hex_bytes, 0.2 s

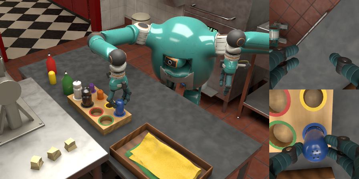R -67 801 1035, 0 100 0, 76 0 66, 32, tips 0 -24 145, 12 24 146, -12 25 146. L 401 718 1042, -1 100 -1, -16 -1 -99, 49, tips 0 34 145, 12 -33 146, -12 -33 146. Base. Camera 902, 0 57 82, 100 0 0

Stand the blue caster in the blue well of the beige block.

800800817800800800DCE8008008008008008008008008008008008008008008009BC800800800800800800800800800800800800
